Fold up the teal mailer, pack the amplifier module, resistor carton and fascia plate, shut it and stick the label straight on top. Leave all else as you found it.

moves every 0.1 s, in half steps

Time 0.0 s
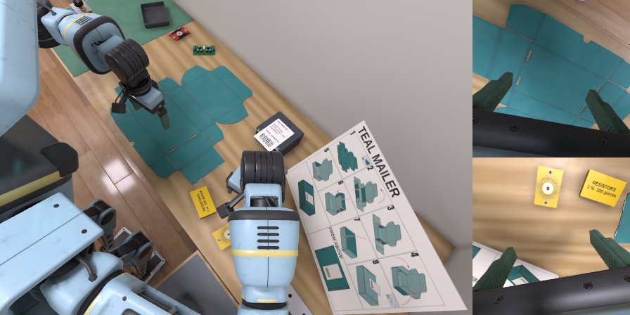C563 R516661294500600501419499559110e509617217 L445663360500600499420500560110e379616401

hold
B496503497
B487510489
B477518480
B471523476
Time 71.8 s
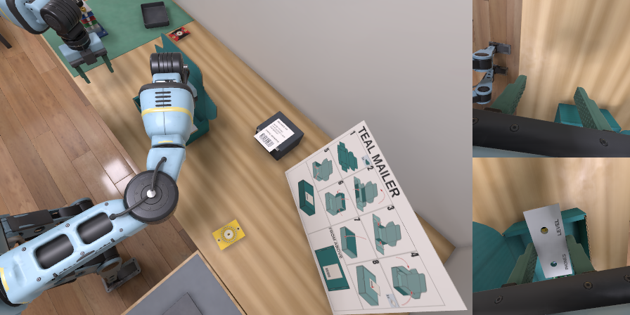C563 R463670365499600500423499436043e466624285 L393668404501600500580499560072e318615423

R448524584500498498500e441496580
R466536553
R485536525502498500500
R498522506
R500508500
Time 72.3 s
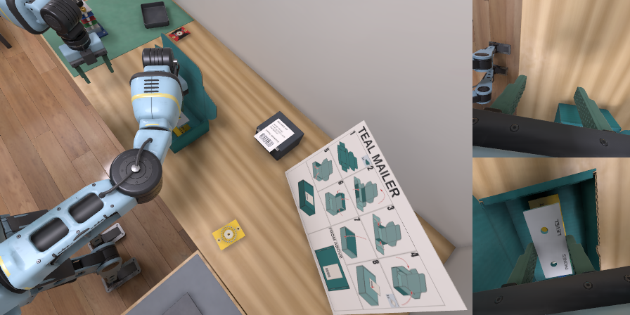C563 R456677375500600500424500435043e456626297 L394668404501600500580499560072e318615423

R500500500
hold
R500504500
R500528500
R500552500
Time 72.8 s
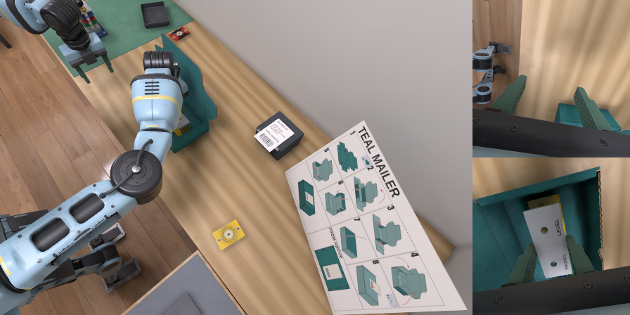C563 R456681375500600500424500435043e456627297 L393668404501600500580499560072e318615423

R500562500
R500556500
R500542500
R500524500
hold
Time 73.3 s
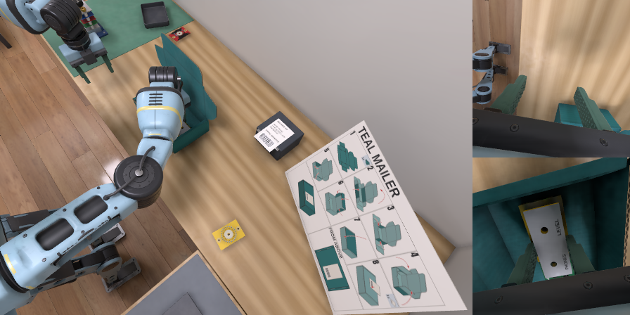C563 R456692375500600500424500435043e454634297 L393668404501600500580499560072e318615423

R500502500500500500514
hold
hold
hold
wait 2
E508499
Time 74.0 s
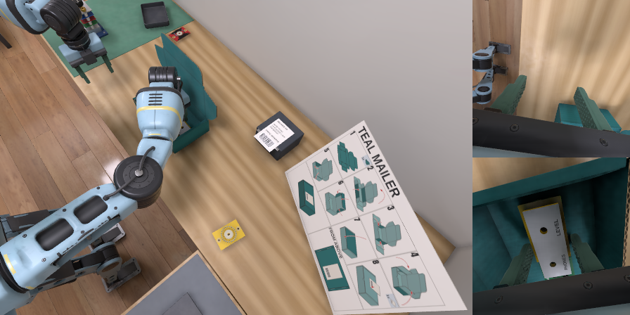C563 R456692375500600500424500435057e454634297 L393668404501600500580499560072e318615423

E532494
E565488
E597482
E619478
E623478
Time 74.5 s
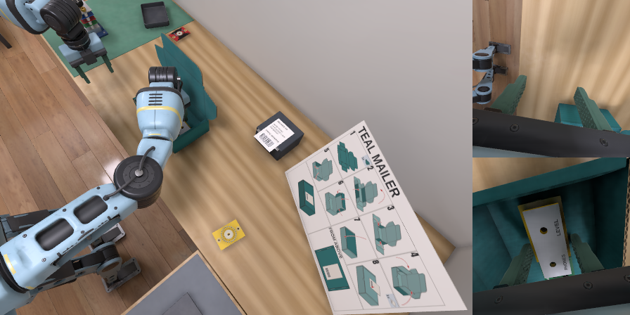C563 R456692375500600500424500435057e454634297 L393668404501600500580499560072e318615423

E610480
E580485
hold
hold
hold
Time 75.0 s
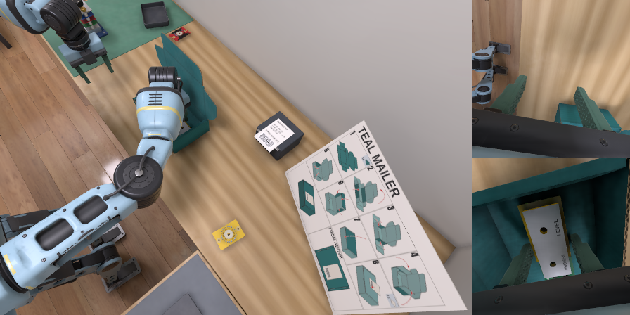C563 R456692375500600500424500435057e454634297 L393668404501600500580499560072e318615423

hold
hold
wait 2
R500480500 L516486502499500501495
R500454500500502500497 L532466502497498500490
R500428497501510499500e514460495 L555442500e551472496
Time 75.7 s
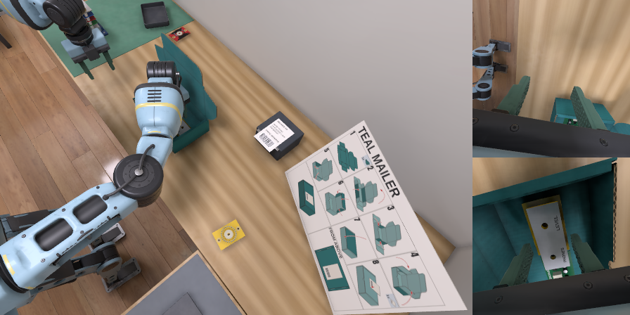C563 R456686375500600500423500436054e455632297 L398663405501600499579500561062e321614423

R500418492504520499494 L572426500499498499495e565462493
R506432483510542499500 L582416499497498497500
R511460473516564499496 L583414501497498497495
R512478469520578498500 L586412501497498497500
R512484466523584498497 L586412501497498497496
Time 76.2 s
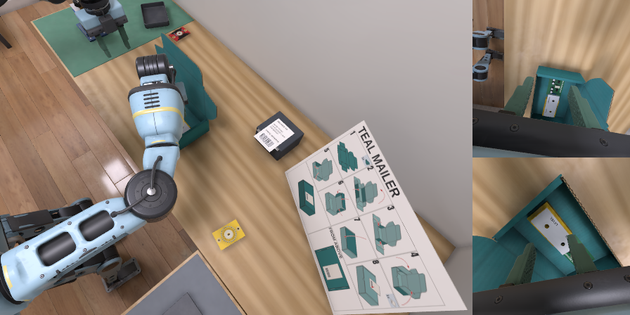C563 R459672369505599512402507483044e464628287 L420640405503600496578500562048e342604419

R514486465523586498500e534512443 L585412502497498494500e582452464
R515486464521586499496 L585412502497498494494e582448452
R514486462520584498500 L583418501497496497500
R515488464520582498493 L583428501497496497500
R514502468518574499500 L583460503
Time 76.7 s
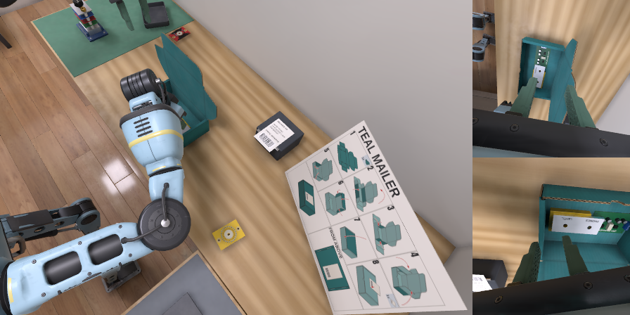C563 R463669359520595522418504558033e471631274 L443619406506600493577500564042e365591406

R511520473516562499500 L581494503499498496500
R508534482510538499500 L562520501
R503538492504518499500 L540530504500498497497
R501526499 L518524505
hold
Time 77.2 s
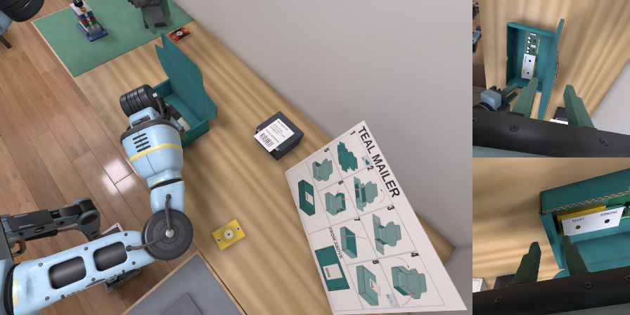C563 R464676356526594522435500576033e471638270 L455623407508599492576499565039e379592394

hold
hold
hold
hold
R500516500 L507524502499500501497
R500532500500500500493 L511546503499500501491
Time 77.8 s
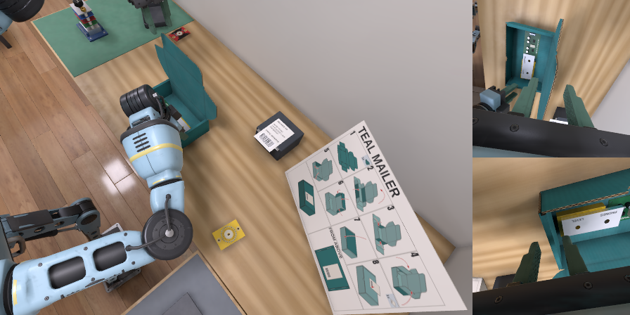C563 R464677356526594522435500576033e471638270 L455625407508599492576499565037e379593394

R501542499e499514493 L513554502
R501536499500500500497 L508544500500500500470
R501520499 L503528500
L500510500
R500500500
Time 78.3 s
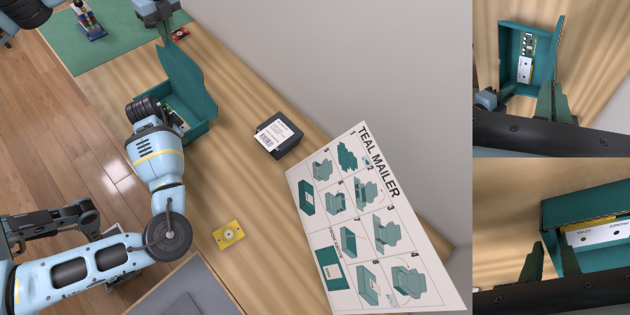C563 R464684356526594522435500576024e471641269 L457634407507599492576500565002e380598396

R499502499500500500484 L500502500501500499500
L499502499507498490500e472494529
R500500500 L494502497517498481500
L492500497520498475500
L492502497525500471500
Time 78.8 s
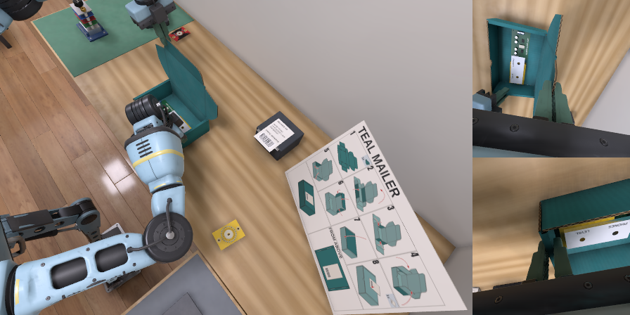C563 R464684356526594523435500576009e471641269 L456634406518598502575485564002e371598404

R500500500500500500497 L492504494531500465500
L489506494534498460500
L489506494533498460500
L490508496536498457500
L492510497541498453500e447504526
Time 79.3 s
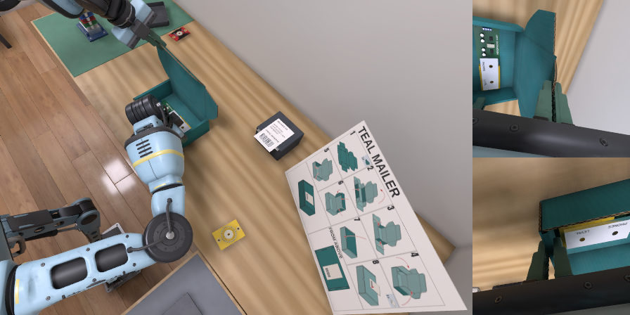C563 R464684356526594523435499576009e471641269 L453636404550582529563443553002e354600415

L490512496544498450500e460508519
L490512496544498450500e474528516
Re501498501 L493514496542498452500e487544512
Re501500501 L496512498542498452500e498550507
L496512498542498452500e504558504
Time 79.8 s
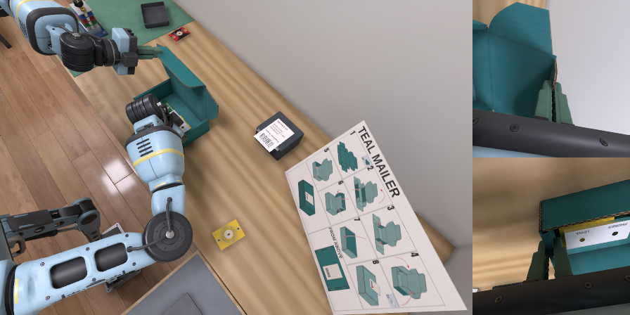C563 R464684356525594522435499576009e471641269 L451640401578536551528407524002e346609419

L496512501542498452500e514560498
R500502497 L499512501542496451500
L499514501539496454500e527556488
L501522504528498465500e523550486
L507532507517498481516e516548488
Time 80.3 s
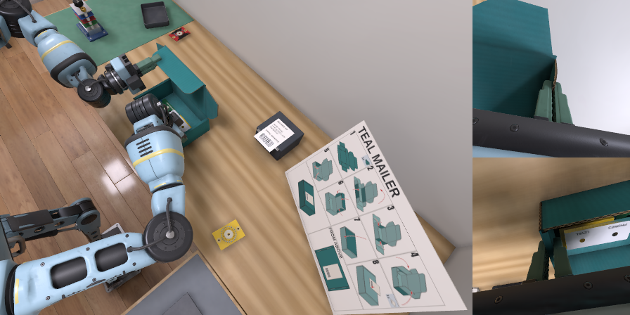C563 R464684356525594523435499576009e471640269 L451644401582485555488401491002e350624417

L511540512510496490500e514540489
L511542514506496494524e514530489
L512532513e512518492
R501500499499500499500 L508522512498498504500
L498508504485498519500
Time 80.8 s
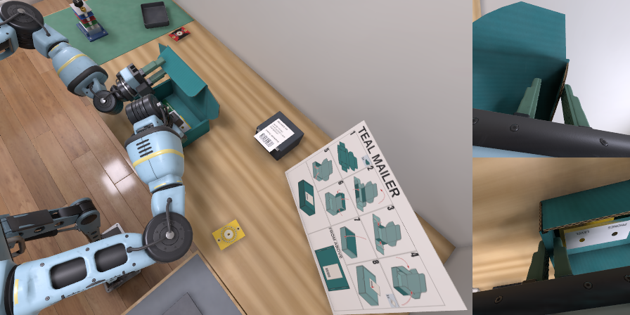C563 R464684356525594523435499576009e471641269 L453652403581477554482403485031e353630415

L489496497472498535500
L485484490462498544500e470464518
L485480490459498550500e471474513
L486476491458500551500e476486509
L490470493459500550500e489486505
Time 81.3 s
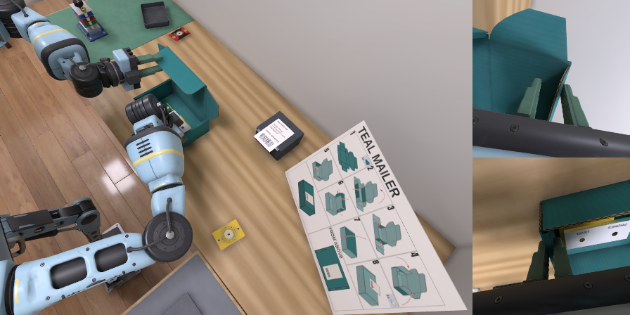C563 R464684356526594522435499576009e471641269 L450647401579527555520404518031e346623419

R501500499499500499518 L493472493462500547505e506484500
L492476491472502532500e509484497
R500496500500500500529 L488480487485502517500
R499478501 L478478488488500511500
R501456501500498500500 L473470489487500512500
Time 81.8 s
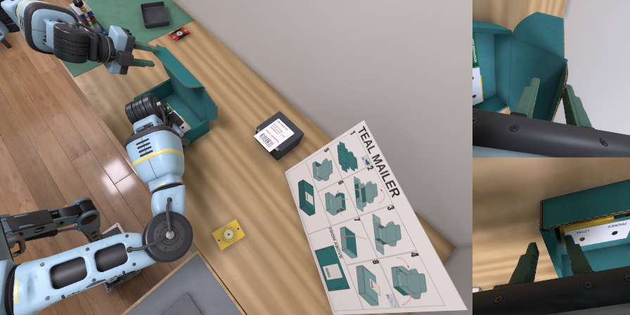C563 R464683355526594522435500576040e471640269 L446640398569558544544418538036e346619419

R508424503501488499500 L473464501480502516500
R518402505501474499500 L474466514473502521503
R532390508503454500500 L479472533467504523500
R544390508503438503500 L488480548461506526500
R549392508504428502500 L493488559456506526500
